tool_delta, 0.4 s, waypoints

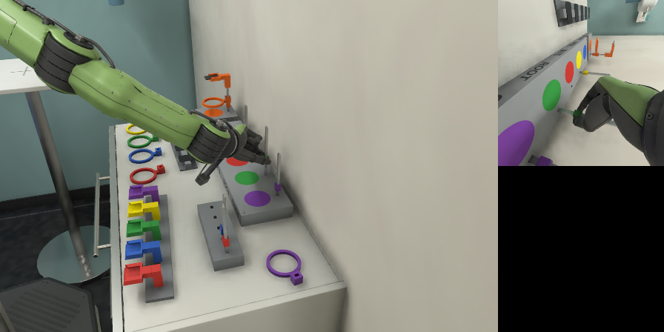R 35 518 841, 78 58 23, -28 -1 96, 2, tips 16 34 124, 17 59 125, 7 45 63, -10 43 55. Base. Camera 602, 0 54 84, 100 0 0

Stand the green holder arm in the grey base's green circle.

R519500513500500500498t501509497i501491497r500500500 B500500500
